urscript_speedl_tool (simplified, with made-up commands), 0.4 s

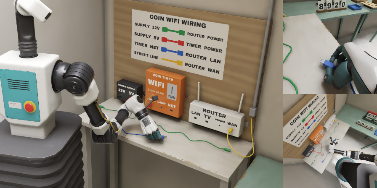R 122 956 1575, 52 85 11, 21 0 -98, 5, tips 18 32 106, 18 61 108, 7 43 65, -10 41 58, -21 40 52. Base. Camera 969, 1 41 91, 100 -2 0

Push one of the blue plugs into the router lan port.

speedl(in_tool([0.011, 0.000, -0.017, 0.00, 0.00, 0.00]), a=5)
rq_move(255)
set_thumb([0.002, 0.003, -0.001])
set_index([0.001, -0.004, 0.000])
set_middle([0.000, 0.000, 0.000])
set_ring([0.000, 0.004, -0.001])
set_little([-0.001, 0.002, -0.001])
set_base([0.000, 0.000, 0.000])
